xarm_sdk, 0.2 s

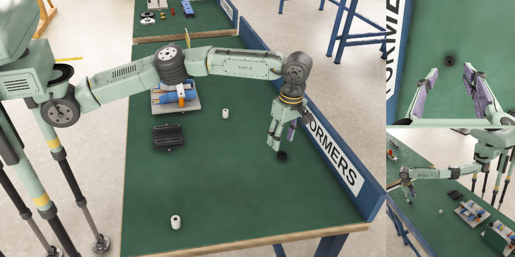R 875 -207 71, -1 1 -100, -96 -28 1, 56. Base. Camera 479 -838 687, 14 77 -63, 98 -21 -4
arm.set_servo_cartesian([875.1, -207.1, 70.6, 179.6, 0.5, -73.6])
arm.set_gripper_position(396)
base.move(0.0, 0.0, 0.0)

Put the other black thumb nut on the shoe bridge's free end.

arm.set_servo_cartesian([880.8, -214.1, 61.6, 180.1, 0.3, -73.6])
base.move(0.0, -0.2, 0.0)
